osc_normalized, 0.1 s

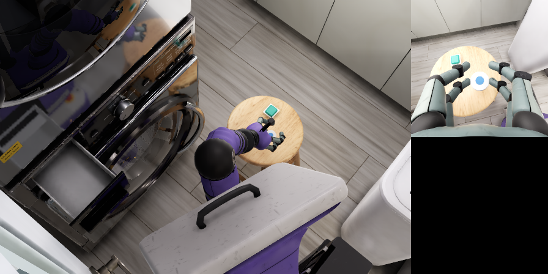R 219 -392 589, -14 -73 -67, -98 19 -1, 32, tips 18 -24 147, 18 24 146, -18 25 147, -18 -25 147. Camera -27 323 2112, 24 -33 -91, -75 -66 4

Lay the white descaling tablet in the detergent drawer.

[0.085, 0.086, 0.092, -0.013, 0.000, 0.066, 0.49, 0.000, 0.000, 0.000, 0.000, 0.000, 0.000, 0.000, 0.000, 0.000, 0.000, 0.009, -0.005]
